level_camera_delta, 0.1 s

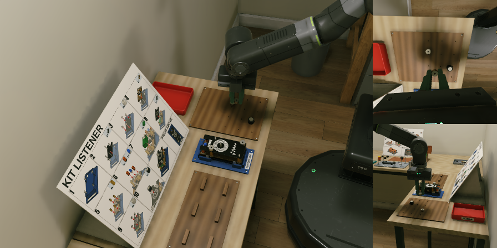R 90 913 825, 0 100 0, 98 0 -21, 15. Camera 995, -6 78 63, 100 8 0

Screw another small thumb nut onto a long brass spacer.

R498500467500464500485
